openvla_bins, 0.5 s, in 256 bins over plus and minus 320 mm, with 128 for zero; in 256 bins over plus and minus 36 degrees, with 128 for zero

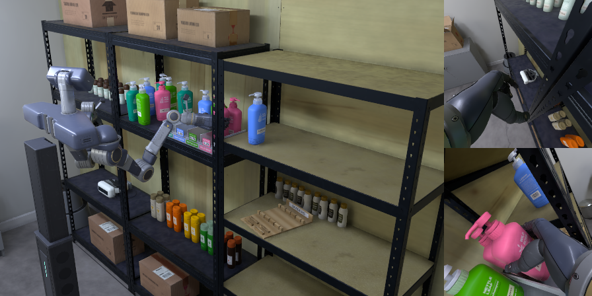R -7 -147 2221, 69 -5 72, 70 26 -66, 83, tips 14 -1 125, 20 97 126, 3 96 126, -13 96 122, -27 95 107. L -721 -112 2707, 45 69 56, 66 17 -73, 42, tips 15 -7 125, 15 -86 125, 6 -43 74, -10 -40 66, -21 -40 60. Base. Camera 1139, 0 -93 -37

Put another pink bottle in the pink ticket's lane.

131 130 132 130 130 129 180 128 128 128 128 128 128 128 128 128 128 128 128 128 128 128 128 128 128 128 128 128 114 128 128 128 128 128 128 128 128 128 128 128 128 128 128 128 128 128 128
